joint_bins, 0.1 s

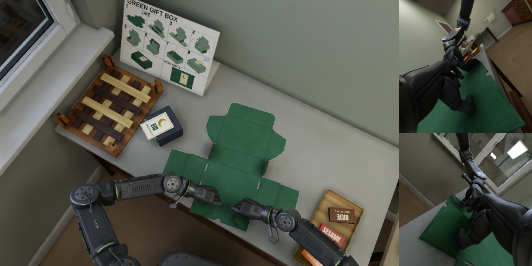R joints 65 58 -90 117 118 -29 -59, 393 -56 38, 2 40 -91, 4 91 40, 28, tips 13 11 91, 13 67 92, 5 37 63, -8 34 56, -18 33 50. L joints 54 53 -81 113 122 -30 -69, 397 36 22, 2 -49 -87, -2 87 -49, 26, tips 13 -13 90, 13 -68 91, 5 -37 62, -8 -34 56, -18 -33 50. Torso joints 611. Base. Camera 154 18 1316, 36 12 -93, 31 -95 0

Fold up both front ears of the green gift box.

120 127 133 125 134 129 118 88 128 128 128 128 128 128 128 128 128 128 128 128 128 128 128 128 128 128 128 128 128 128 96 128 129 128 128 128 128 128 128 128 128 128 128 128 128 128 128 128 128 128
